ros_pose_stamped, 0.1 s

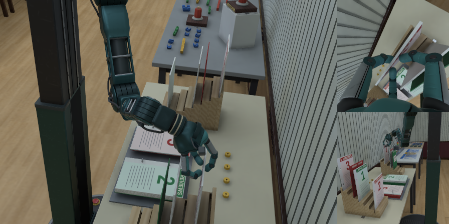R 453 -374 1102, 46 0 -89, -89 -1 -46, 20, tips 0 -5 147, 21 12 136, -22 12 136. Base. Camera 445 -1264 1900, -10 82 -57, 99 16 6
pose: {position: {x: 0.4525, y: -0.3740, z: 1.1021}, orientation: {x: -0.691, y: 0.683, z: -0.168, w: 0.169}}
gripper: {position: 0.0196}
thumb: {thumb_x: 0.0000, thumb_y: -0.0046, thumb_z: 0.1465}
index: {index_x: 0.0215, index_y: 0.0124, index_z: 0.1364}
middle: {middle_x: -0.0216, middle_y: 0.0125, middle_z: 0.1363}
base: {forward: 0.0000, left: 0.0000, turn_left: 0.000}

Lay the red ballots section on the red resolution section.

pose: {position: {x: 0.4547, y: -0.3735, z: 1.1120}, orientation: {x: -0.690, y: 0.683, z: -0.168, w: 0.169}}
gripper: {position: 0.0232}
thumb: {thumb_x: 0.0000, thumb_y: 0.0147, thumb_z: 0.1317}
index: {index_x: 0.0185, index_y: 0.0114, index_z: 0.1354}
middle: {middle_x: -0.0186, middle_y: 0.0115, middle_z: 0.1353}
base: {forward: -0.0001, left: 0.0000, turn_left: 0.000}
